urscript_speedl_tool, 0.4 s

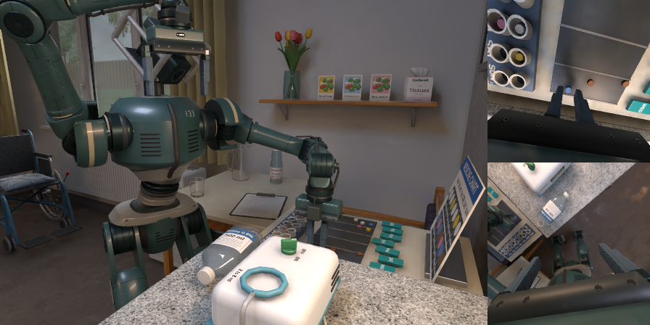R -138 2 693, 0 100 0, -83 0 -56, 110. L 192 394 768, 0 100 0, 86 0 -51, 22. Base. Camera 1287, 0 23 97, 100 0 0

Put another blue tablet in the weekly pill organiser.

speedl(in_tool([0.000, 0.000, 0.000, 0.00, 0.00, 0.00]), a=5) # right
rq_move(0) # right
speedl(in_tool([-0.001, 0.001, 0.022, 0.00, 0.00, 0.00]), a=5) # left
rq_move(205) # left
set_base([0.000, 0.000, 0.000])
